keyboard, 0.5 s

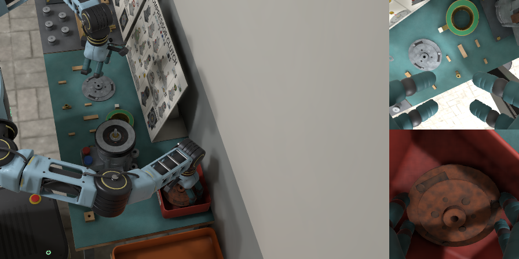R 163 1534 800, 0 100 0, -78 0 63, 102, tips 20 -59 132, 19 60 132, -19 60 132, -19 -59 132. L -122 1318 1082, 0 100 0, -24 0 -97, 35, tips 19 26 110, 19 -26 110, -19 -25 110, -19 25 110. Base. Camera 1553, 11 82 55, 99 -13 0

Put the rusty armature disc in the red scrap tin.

R> a1 f1 q1 z5 thumb 2 -42 0 index -2 64 7 middle -2 64 7 ring -2 -63 6 L> x1
